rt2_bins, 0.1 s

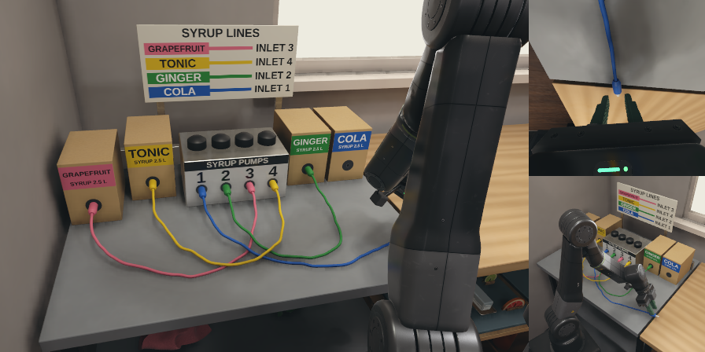R 449 -168 49, 21 -42 -89, 90 44 0, 28. Camera -271 242 575, 86 -5 -51, -3 -100 5

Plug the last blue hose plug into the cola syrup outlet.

0 129 128 121 128 128 128 191
